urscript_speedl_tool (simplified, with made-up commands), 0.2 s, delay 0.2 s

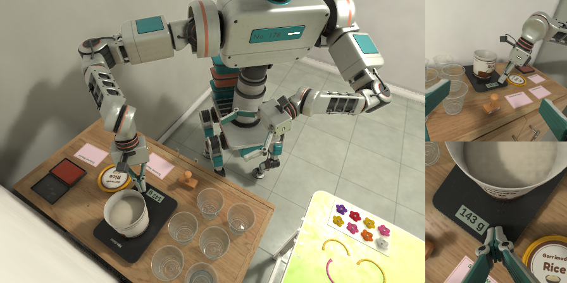R -208 716 375, 7 97 -25, -96 0 -28, 0. L 79 556 455, -88 27 -39, -40 0 91, 144. Camera 752, 3 78 63, 100 -4 0

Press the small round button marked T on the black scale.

right: speedl(in_tool([0.009, -0.016, -0.174, 0.00, 0.00, 0.00]), a=5)
right: rq_move(184)
left: speedl(in_tool([0.000, 0.000, 0.000, 0.00, 0.00, 0.00]), a=5)
left: rq_move(0)
